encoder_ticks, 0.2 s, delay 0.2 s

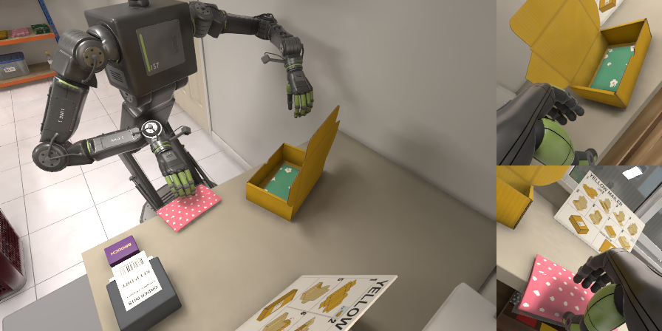R joints -5 40 -49 131 -42 -80 79, 368 -202 832, 45 -14 -88, 85 -25 47, 42, tips 15 18 124, 21 75 125, 4 76 125, -12 76 121, -28 78 109. L joints 54 69 -58 114 74 -50 7, 475 250 955, 7 -6 -100, -81 58 -10, 49, tips 15 -15 124, 21 -79 126, 4 -79 126, -13 -80 122, -28 -82 110. Torso joints 440. Base. Camera 872 -531 1460, -46 58 -67, 79 62 0
1996,2507,1494,3542,1574,1137,2943,42,15,18,124,21,75,125,4,76,125,-12,76,121,-28,78,109,2660,2836,1386,3341,2889,1478,2124,49,15,-15,124,21,-79,126,4,-79,126,-13,-80,122,-28,-82,110,440,0,0,2048

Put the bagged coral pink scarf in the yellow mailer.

1915,2476,1422,3368,1145,1177,3197,42,15,18,124,21,75,125,4,76,125,-12,76,121,-28,78,109,2660,2836,1386,3341,2889,1478,2124,49,15,-15,124,21,-79,125,4,-79,126,-13,-80,122,-28,-82,110,440,0,0,2048
